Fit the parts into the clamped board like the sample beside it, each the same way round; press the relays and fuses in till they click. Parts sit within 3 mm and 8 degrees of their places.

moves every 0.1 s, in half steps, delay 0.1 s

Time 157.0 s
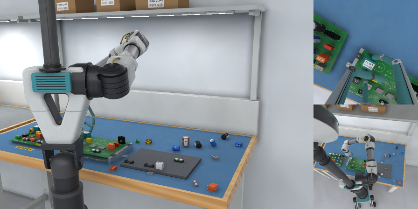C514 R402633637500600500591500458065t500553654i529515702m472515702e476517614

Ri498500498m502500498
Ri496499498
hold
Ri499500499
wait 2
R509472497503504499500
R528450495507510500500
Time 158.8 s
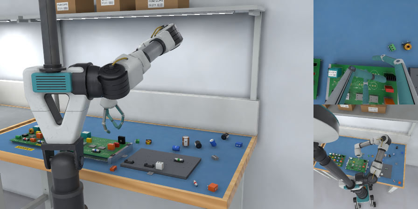C514 R443626633501594535556529422064t500553654i527515699m473515700e516511594

R624506476535544520500e642594372
R624510476534544521500e635604350
R622512475535542524500e627614320
R619512476533540523500e609612301
R608512478531534522500
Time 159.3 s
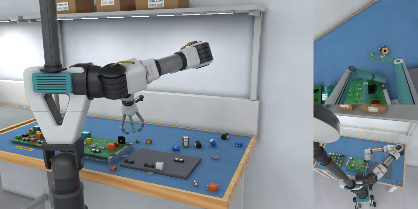C514 R470627630502582556523555419064t500553654i527515699m473515700e546530567

R591510481526528518500
R568516486519522515500
R546522490514516512500
R526518494
hold
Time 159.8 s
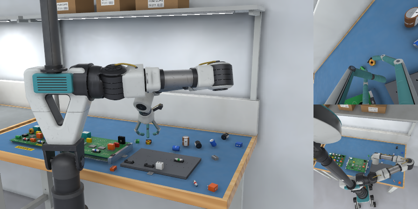C514 R489630628504572569498569428064t500553654i527515699m473515700e557545536

hold
hold
hold
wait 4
R497498501
hold
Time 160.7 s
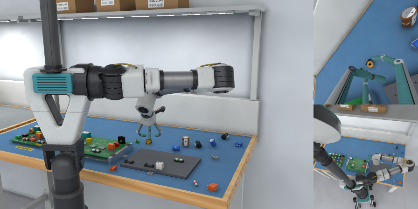C514 R490631627504571570496571429064t500553654i527515699m473515700e557546533

hold
R496498499
hold
hold
hold
R493512503
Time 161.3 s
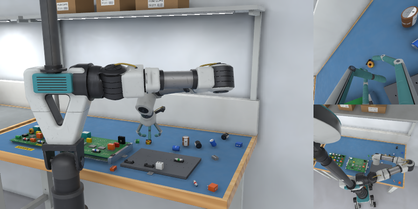C514 R490631628504571570496571429064t500553654i527515699m473515700e557546533

R489526509
R483538517500502500500
R479540520
R480536518
R486530513502502501500
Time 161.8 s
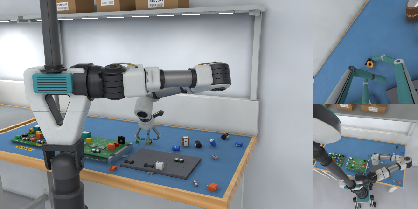C514 R488638631505571570496571429064t500553654i527515699m473515700e556546542

R491526506
R494520501e499516502
R497512501e498514496
Re502508490
hold
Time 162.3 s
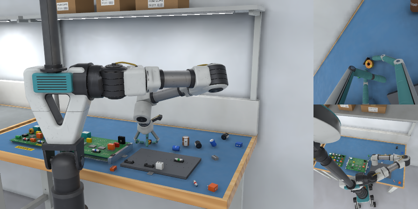C514 R487643632505570571495571430064t500553654i527515699m473515700e554548548

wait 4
R497498498
hold
R498498496
hold
R498498496
hold
hold
hold
Ri494497501m507496501
